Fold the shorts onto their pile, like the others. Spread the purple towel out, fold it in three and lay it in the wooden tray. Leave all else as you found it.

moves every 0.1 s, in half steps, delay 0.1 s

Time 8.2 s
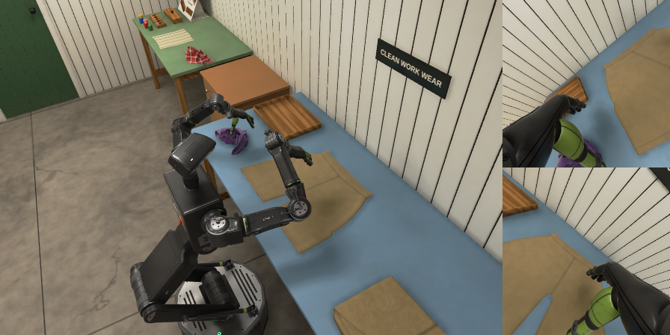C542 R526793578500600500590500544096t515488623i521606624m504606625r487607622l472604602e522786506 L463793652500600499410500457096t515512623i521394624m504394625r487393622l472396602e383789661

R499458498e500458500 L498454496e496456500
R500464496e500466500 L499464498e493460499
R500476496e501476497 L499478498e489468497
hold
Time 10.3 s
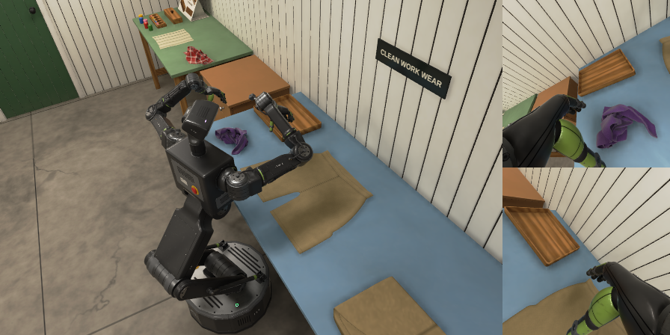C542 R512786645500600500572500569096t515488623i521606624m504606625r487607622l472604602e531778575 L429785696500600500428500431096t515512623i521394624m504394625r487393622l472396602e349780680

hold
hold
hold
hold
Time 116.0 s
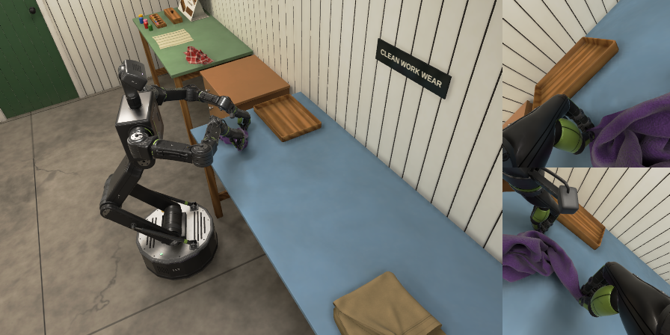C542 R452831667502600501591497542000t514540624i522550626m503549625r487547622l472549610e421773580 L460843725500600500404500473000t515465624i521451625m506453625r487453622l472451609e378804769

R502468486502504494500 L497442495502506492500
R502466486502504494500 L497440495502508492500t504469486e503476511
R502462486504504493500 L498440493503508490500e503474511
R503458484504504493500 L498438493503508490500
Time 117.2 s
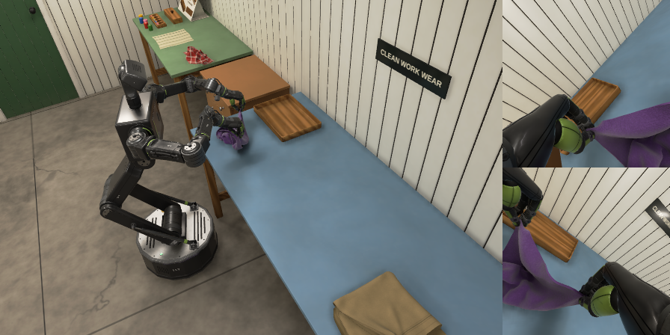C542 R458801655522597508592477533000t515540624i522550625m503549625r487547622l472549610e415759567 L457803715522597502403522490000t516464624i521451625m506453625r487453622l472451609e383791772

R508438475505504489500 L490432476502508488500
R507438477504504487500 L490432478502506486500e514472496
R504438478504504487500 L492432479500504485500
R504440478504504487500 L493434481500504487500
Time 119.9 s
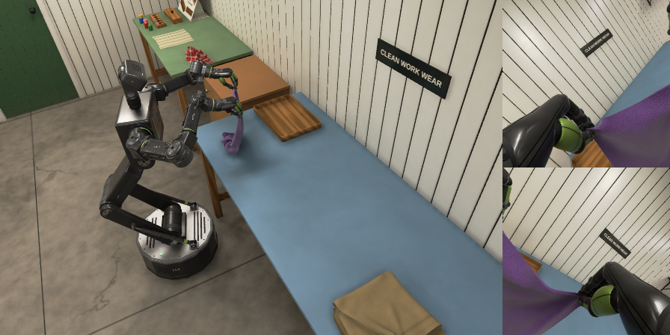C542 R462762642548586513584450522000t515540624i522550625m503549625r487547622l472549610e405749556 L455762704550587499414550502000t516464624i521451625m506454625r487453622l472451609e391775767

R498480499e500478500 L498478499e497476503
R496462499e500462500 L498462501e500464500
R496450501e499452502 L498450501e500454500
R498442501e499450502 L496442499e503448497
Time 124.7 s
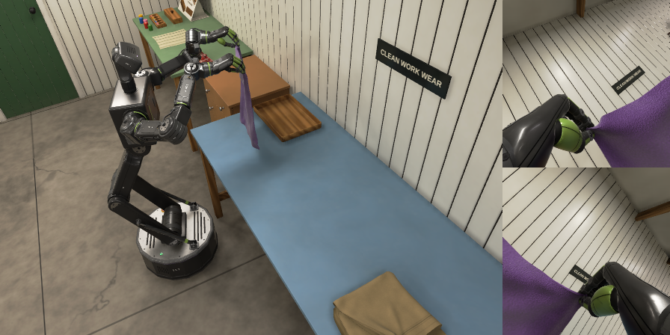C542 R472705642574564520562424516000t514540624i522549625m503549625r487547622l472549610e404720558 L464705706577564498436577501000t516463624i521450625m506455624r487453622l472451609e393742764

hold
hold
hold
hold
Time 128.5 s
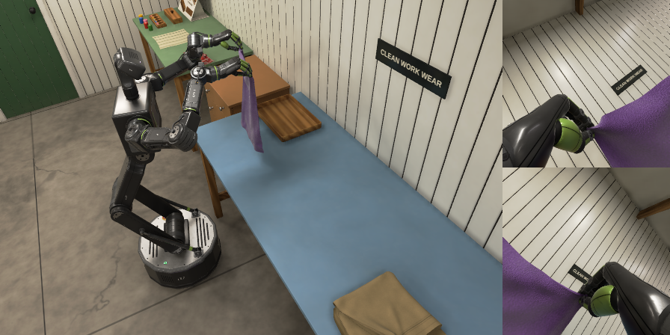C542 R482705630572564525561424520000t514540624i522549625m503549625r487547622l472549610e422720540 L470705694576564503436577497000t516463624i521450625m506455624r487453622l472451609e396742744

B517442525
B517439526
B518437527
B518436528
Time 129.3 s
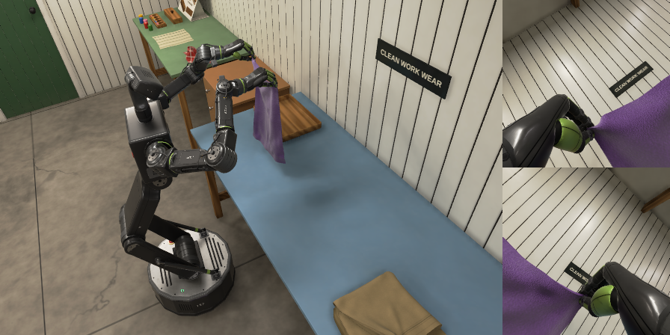C542 R508705604568564536557423530000t514540624i522549625m503549625r487547622l472549610e463720507 L486705666575564515437577487000t516463624i521450625m506456624r487453622l472451609e405742704

B515445524
B514450522
B512454520
B511460517
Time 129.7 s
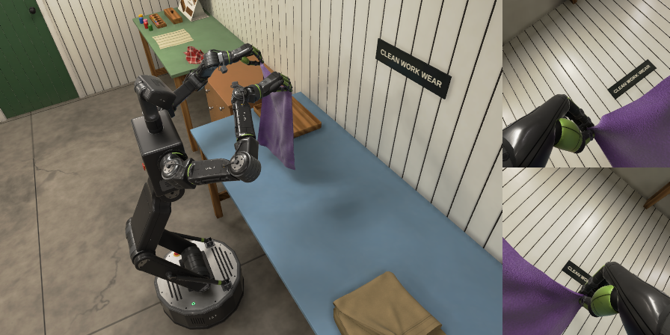C542 R521705595565564541555423533000t514540624i522549625m503549625r487547622l472549610e482720495 L495705654574564521438577483000t516463624i521450625m506456624r487453622l472451609e410742688

B509467514
B507474511
B505481508
B503489505
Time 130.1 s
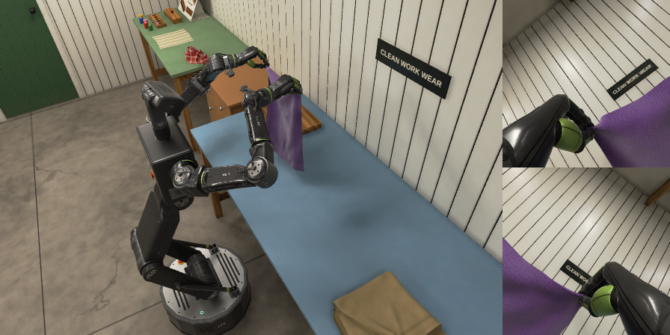C542 R529705590563564543554424536000t514540624i522549625m503549625r487547622l472549610e492720489 L500705648573564524439577480000t516463624i521450625m506456624r487453622l472451609e414742680

hold
hold
hold
hold
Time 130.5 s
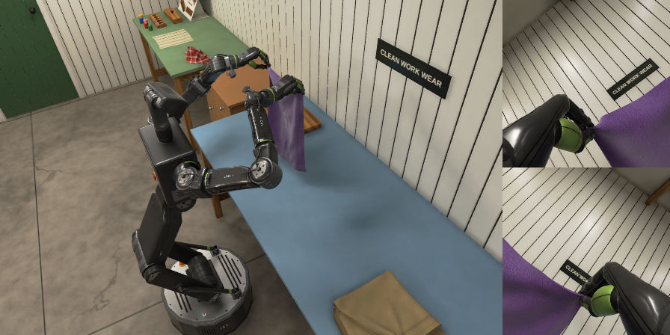C542 R529705590563564543553423536000t514540624i522549625m503549625r487547622l472549610e493720489 L500705648573564524439577480000t516463624i521450625m506456624r487453622l472451609e414742679

hold
L501498496
hold
hold
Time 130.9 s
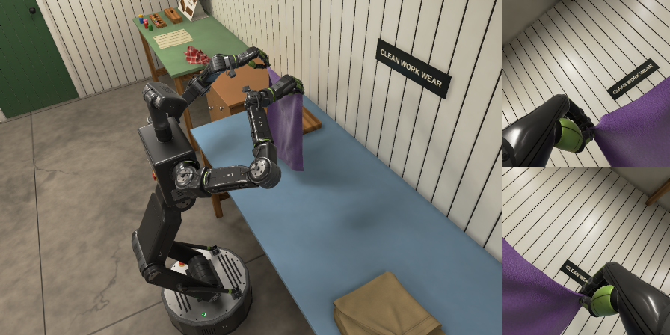C542 R530705589563564543553424536000t514540624i522549625m503549625r487547622l472549610e493720488 L501705648573564524439577480000t516463624i521450625m506456624r487453622l472451609e414742679

hold
hold
hold
hold
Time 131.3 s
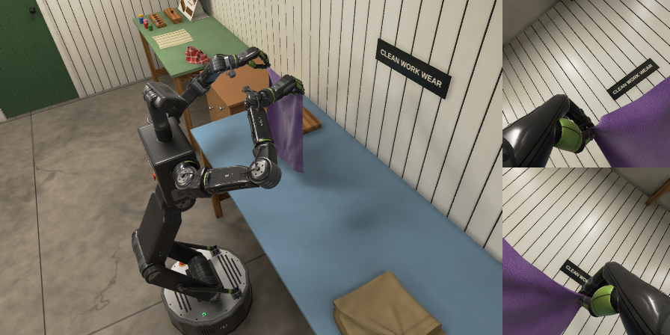C542 R529705589563564543553423536000t514540624i522549625m503549625r487547622l472549610e493720488 L500705648573564524439577480000t516463624i521450625m506456624r487453622l472451609e414742679

hold
hold
hold
hold
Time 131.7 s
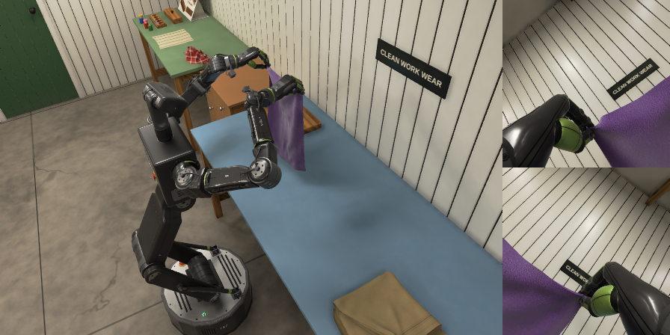C542 R530705589563564543553423536000t514540624i522549625m503549625r487547622l472549610e493720488 L501705648573564524439577480000t516463624i521450625m506456624r487453622l472451609e414742679

hold
hold
hold
hold
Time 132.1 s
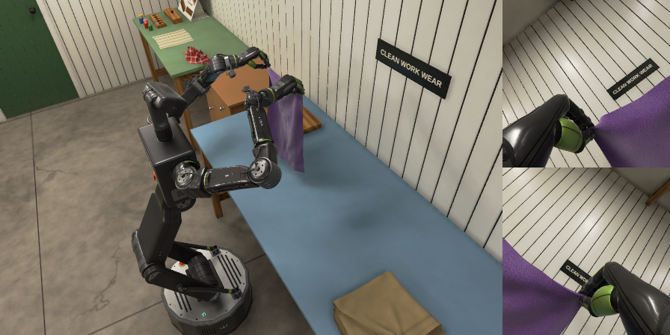C542 R530705589563564543553423536000t514540624i522549625m503549625r487547622l472549610e493720488 L500705648573564524439577480000t516463624i521450625m506456624r487453622l472451609e414742679

hold
hold
hold
hold
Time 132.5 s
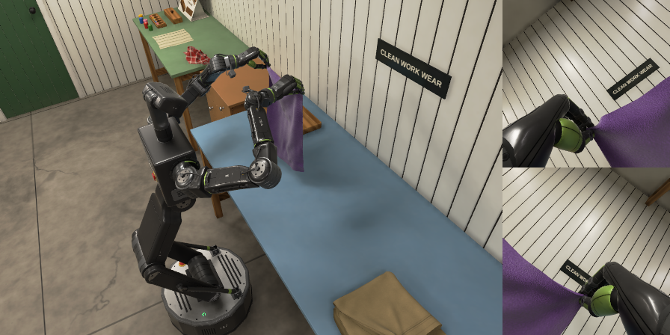C542 R530705589563564543553423536000t514540624i522549625m503549625r487547622l472549610e493720488 L500705648573564524439577480000t516463624i521450625m506456624r487453622l472451609e414742679

hold
hold
hold
hold
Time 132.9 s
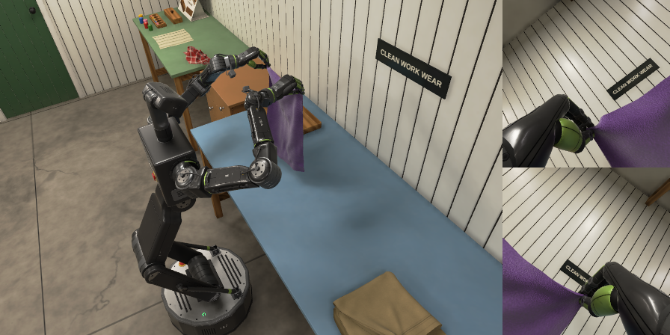C542 R530705589563564543553423536000t514540624i522549625m503549625r487547622l472549610e493720488 L500705648573564524439577480000t516463624i521450625m506456624r487453622l472451609e414742679

hold
hold
hold
hold
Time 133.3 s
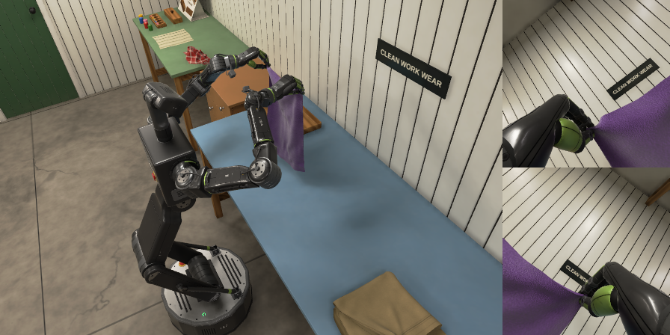C542 R530705589563564543553423536000t514540624i522549625m503549625r487547622l472549610e493720488 L500705648573564524439577480000t516463624i521450625m506456624r487453622l472451609e414742679

hold
hold
hold
R512498504501500498500 L514500505
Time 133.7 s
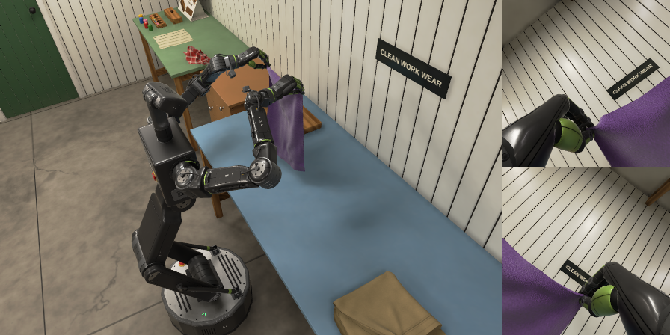C542 R530705589563564543553423536000t514540624i522549625m503549625r487547622l472549610e493720488 L500705648573564524439577480000t516463624i521450625m506456624r487453622l472451609e414742679

R529500511 L531502512501500498500
R541506515501500498500 L543504516502500497500
R545506516502500497500 L547504520501500496500
R549506518504502495500 L550506519501502496500
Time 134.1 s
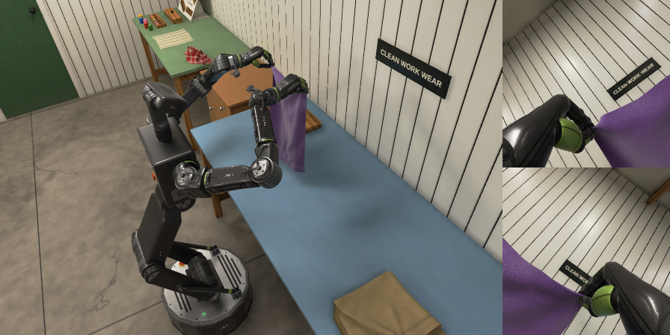C542 R537706592564563544553423535000t514540624i522549625m503549625r487547622l472549610e495722491 L508706651573563524440577480000t516463624i521450625m506456624r487453622l472451609e417744677

R550506519 L552506521
R552510521502500497500e509510524 L553510522504500495500
R553510522504500495500e509512524 L555510523502500494500
R555514523e510514530 L557514524502502494500
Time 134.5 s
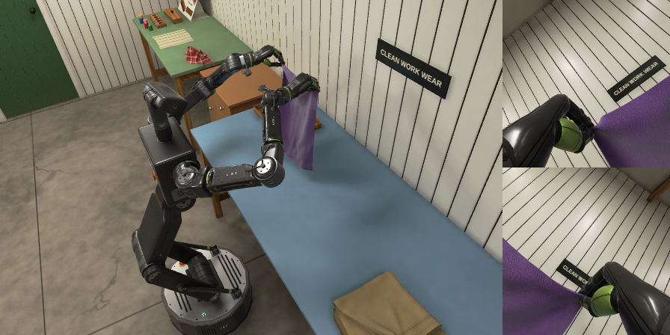C542 R548708597565561544551421534000t514540624i522549625m503549625r487547622l472549610e497725496 L520708655575561524442579482000t516463624i521450625m506456624r487453622l472451609e421746675

R558516523504502495500e511516533 L558514525
R557516524502502494500 L559516528502500497500
R555516526502500494500 L557514527502500494500
R555518526504500495500 L557518527502500494500
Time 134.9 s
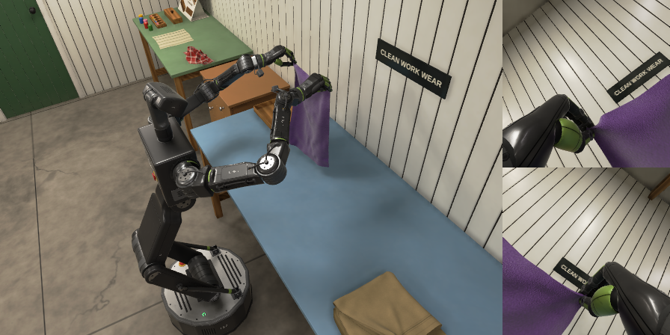C542 R562711602568559544549419532000t514540624i522549625m503549625r487547622l472549610e499728503 L534711661577559524444581483000t516463624i521450625m506456624r487453622l472451609e426748671

R555518526504500495500 L555518526502500494500e523504479
R554520525504500495500 L554522525502500494500e525502476
R551522525505500494500 L550522527503500492500e526506475
R549524524505500494500 L547524524503500492500e527506473
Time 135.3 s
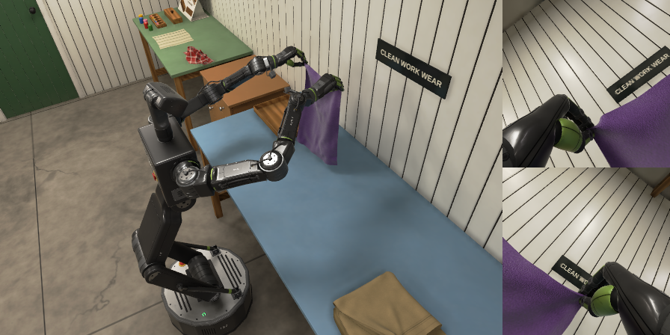C542 R575716608569555546546417530000t514540624i522549625m503549625r487547622l472549610e501732512 L547716667579556525447583484000t516463624i521450625m506456624r487453622l472451609e431749666

R545526523504500495500 L545526523502500494500
R542522521504500495500 L542524521502500494500
R539522518504500495500 L539524518
R535520516 L533520516501500496500
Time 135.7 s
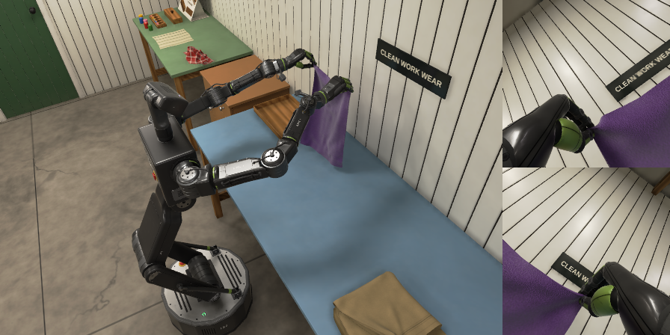C542 R585722613571552547544415528000t514540624i522549625m503549625r487547622l472549610e501737522 L558722672582552525450585485000t517463624i521450625m505456624r487453622l472451609e436749660

R529516514502500497500 L528516513501500496500
R514510508 L514508508
L502500501
R495496496501502498500
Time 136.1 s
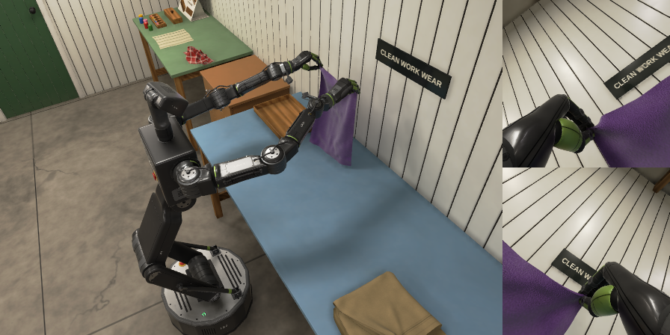C542 R591726616572550548542414528000t514540624i522549625m503549625r487547622l472549610e500740527 L564725675583550525452586485000t517463624i521450625m505456624r487453622l472451609e439748656

hold
hold
hold
hold
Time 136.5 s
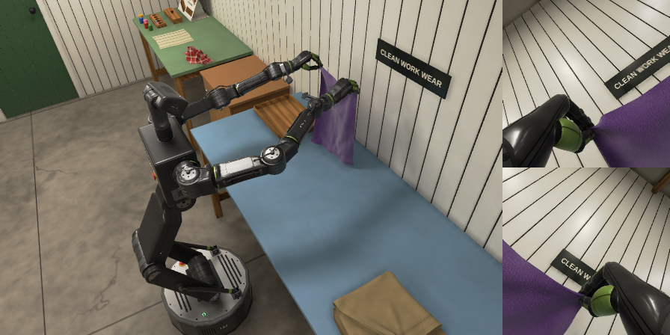C542 R591725615573550547542413527000t514540624i522549625m503549625r487547622l472549610e500740527 L563725675583550525452586485000t517463624i521450625m505456624r487453622l472451609e439748656

hold
R491514496 L491514496
R485528494 L485530494
R483536490e506522482 L480538493
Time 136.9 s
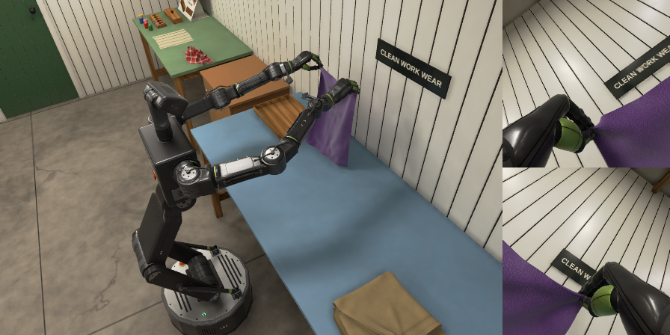C542 R590728615573550547542413527000t514540624i522549625m503549625r487547622l472549610e501743525 L563727675583550525452586485000t517463624i521450625m505456624r487453622l472451609e438752657

R477534491499498502500e503522475 L477534488
R469530485e505520469 L469532485500500503500
R459528482498500503500e504518464 L461530479499500504500
R451524476498500503500 L452526477499500504500
